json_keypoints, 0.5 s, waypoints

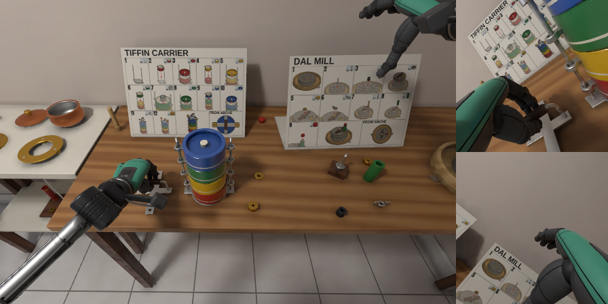R 578 -295 379, 56 10 -82, 81 14 57, 96, tips 15 -19 120, 21 113 120, 3 113 122, -12 114 118, -26 105 102. L 473 214 48, 34 -1 -94, -94 1 -34, 9, tips 15 -35 124, 23 -59 125, 7 -58 125, -10 -41 58, -21 -41 53. Base. Head 0 42. Camera 112 0 542, 70 0 -72, 0 -100 0
{"right": {"points": [510.3, -307.6, 477.4, 531.1, -303.5, 345.8, 624.7, -286.9, 412.3], "thumb": [15.5, -18.7, 119.6], "index": [20.5, 113.2, 120.1], "middle": [3.5, 113.3, 121.8], "ring": [-12.4, 113.7, 117.7], "little": [-26.4, 104.9, 101.7]}, "left": {"points": [432.5, 215.3, 160.9, 460.0, 214.0, 43.2, 486.9, 213.8, 53.0], "thumb": [15.3, -35.3, 124.1], "index": [23.3, -59.4, 124.9], "middle": [6.7, -58.4, 125.0], "ring": [-9.9, -41.1, 57.8], "little": [-21.1, -40.8, 52.6]}, "base": [0.0, 0.0, 0.000], "head": [0.000, 0.734]}

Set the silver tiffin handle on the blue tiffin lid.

{"right": {"points": [510.1, -307.7, 477.4, 531.0, -303.6, 345.9, 624.6, -287.0, 412.4], "thumb": [14.8, -19.0, 119.2], "index": [20.5, 113.1, 119.5], "middle": [3.5, 113.0, 121.7], "ring": [-12.3, 113.9, 117.6], "little": [-27.5, 107.3, 99.9]}, "left": {"points": [432.0, 213.9, 193.5, 463.6, 212.6, 77.3, 482.4, 212.3, 84.2], "thumb": [15.9, -42.8, 122.0], "index": [22.9, -56.6, 124.0], "middle": [6.4, -55.4, 123.4], "ring": [-10.3, -41.9, 57.1], "little": [-21.0, -41.5, 51.9]}, "base": [-0.2, -0.1, 0.000]}
